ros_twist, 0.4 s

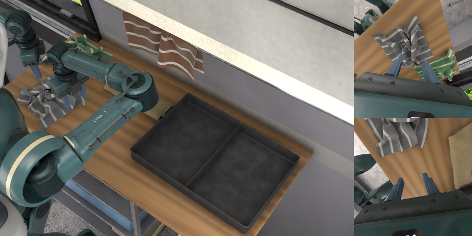R 367 23 126, 7 0 -100, 98 -18 7, 50. L 387 213 135, 8 0 -100, 70 71 6, 50. Base. Camera -255 -851 1290, 50 38 -78, 60 -80 0

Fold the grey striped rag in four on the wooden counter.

right_twist: {linear: {x: 0.000, y: 0.000, z: 0.000}, angular: {x: 0.00, y: 0.00, z: 0.00}}
right_gripper: {position: 0.050}
left_twist: {linear: {x: -0.002, y: -0.046, z: 0.000}, angular: {x: 0.00, y: 0.00, z: 0.00}}
left_gripper: {position: 0.050}
cmd_vel: {linear: {x: 0.000, y: 0.050}, angular: {z: -0.005}}
